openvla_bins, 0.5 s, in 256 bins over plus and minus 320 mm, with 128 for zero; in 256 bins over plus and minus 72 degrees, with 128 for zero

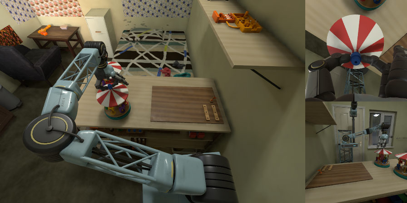R -285 -96 884, 1 60 80, 85 -43 31, 25, tips 0 -26 158, 30 111 168, 0 22 160, -30 109 169. Camera 897, 0 -61 -79

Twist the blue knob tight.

128 128 128 128 176 191 38 128 128 128 128 129 127 128 128 128 128 131 126
